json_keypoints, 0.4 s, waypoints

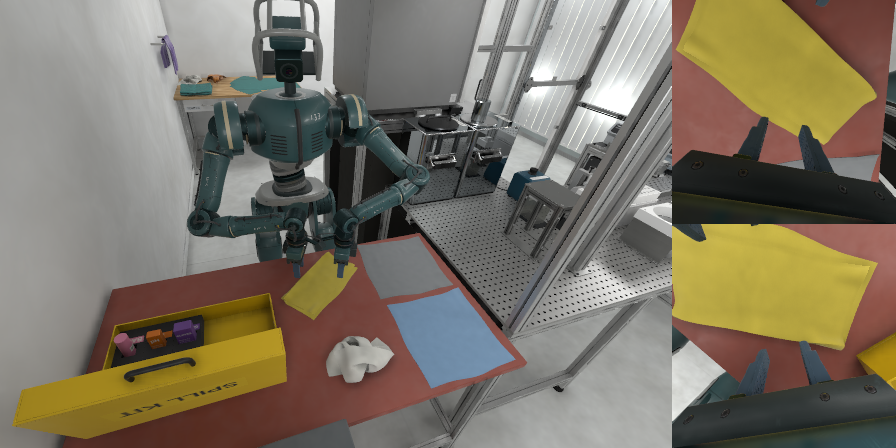R 351 -60 62, 1 1 -100, 90 -43 0, 43. L 393 81 63, -1 -2 -100, -90 43 0, 43. Base. Camera 1117 -199 843, -75 26 -60, 30 95 4
{"right": {"points": [349.6, -61.2, 181.8, 322.2, -46.3, 61.7, 379.4, -73.2, 62.0]}, "left": {"points": [393.4, 83.0, 183.4, 364.2, 94.3, 63.3, 421.2, 66.8, 63.5]}, "base": [0.0, 0.0, 0.000]}

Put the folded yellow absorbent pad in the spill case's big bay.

{"right": {"points": [337.4, -31.3, 172.6, 317.8, -5.7, 52.5, 364.2, -51.2, 52.8]}, "left": {"points": [409.4, 57.3, 174.4, 384.7, 76.9, 54.2, 431.1, 31.1, 54.8]}, "base": [0.0, -0.1, 0.000]}
